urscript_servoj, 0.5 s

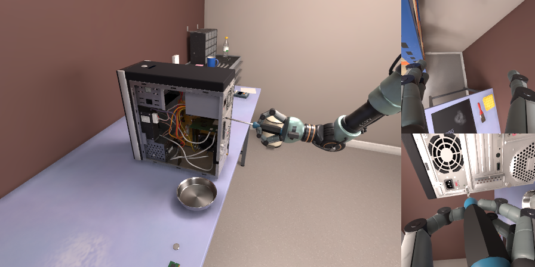R joints -60 66 63 -125 -75 32, 281 -680 283, 100 2 2, 2 12 -99, 10, tips 0 -11 128, 12 21 130, -12 11 127. L joints 28 102 100 -108 88 -1, 462 638 677, 47 49 -73, 88 -20 43, 126, tips 0 75 145, 12 -74 147, -12 -74 147. Torso joints 937. Camera 250 -22 631, 29 -80 -52, -94 -34 1
servoj([-1.0418, 1.1479, 1.1006, -2.1880, -1.3071, 0.5662]) # right
rq_move(235) # right
set_thumb([0.000, -0.011, 0.128]) # right
set_index([0.012, 0.021, 0.130]) # right
set_middle([-0.012, 0.011, 0.127]) # right
servoj([0.4807, 1.7734, 1.7528, -1.8897, 1.5440, -0.0164]) # left
rq_move(0) # left
set_thumb([0.000, 0.075, 0.145]) # left
set_index([0.012, -0.074, 0.147]) # left
set_middle([-0.012, -0.074, 0.147]) # left
set_torso([0.937])

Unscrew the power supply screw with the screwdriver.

servoj([-1.0300, 1.1409, 1.0929, -2.2016, -1.3191, 1.6952]) # right
rq_move(255) # right
set_thumb([0.000, -0.002, 0.122]) # right
set_index([0.012, 0.011, 0.126]) # right
set_middle([-0.012, 0.008, 0.125]) # right
servoj([0.4818, 1.7718, 1.7528, -1.8910, 1.5454, -0.0172]) # left
